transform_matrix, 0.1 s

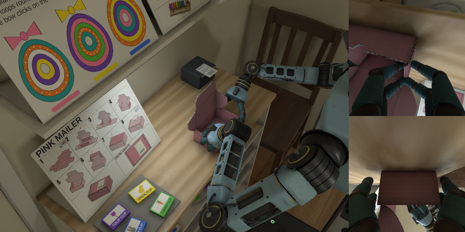R 458 -76 36, -1 82 -57, -100 -1 -1, 112, tips 19 -73 127, 19 73 128, -19 73 127, -19 -73 127. L 447 76 60, 59 -21 -78, -3 96 -28, 6, tips 19 14 130, 19 -9 129, -19 -7 127, -19 2 125. Base. Camera 46 809 1066, 41 -54 -73, -80 -60 -1
right matrix: 0.014 -1.000 -0.008 0.458 -0.572 -0.014 0.820 -0.076 -0.820 -0.007 -0.572 0.036; gripper: 0.112; thumb: 0.019 -0.073 0.127; index: 0.019 0.073 0.128; middle: -0.019 0.073 0.127; ring: -0.019 -0.073 0.127
left matrix: -0.810 -0.033 0.586 0.447 -0.191 0.959 -0.210 0.076 -0.555 -0.282 -0.783 0.060; gripper: 0.006; thumb: 0.019 0.014 0.130; index: 0.019 -0.009 0.129; middle: -0.019 -0.007 0.127; ring: -0.019 0.002 0.125
base: 0.000 0.000 0.000

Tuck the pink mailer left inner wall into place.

right matrix: 0.012 -1.000 -0.010 0.459 -0.572 -0.014 0.820 -0.076 -0.820 -0.004 -0.573 0.036; gripper: 0.111; index: 0.019 0.072 0.128
left matrix: -0.833 -0.054 0.550 0.448 -0.187 0.964 -0.190 0.076 -0.520 -0.261 -0.813 0.044; gripper: 0.000; thumb: 0.019 0.006 0.127; index: 0.019 0.003 0.124; middle: -0.019 0.002 0.124; ring: -0.019 -0.002 0.124
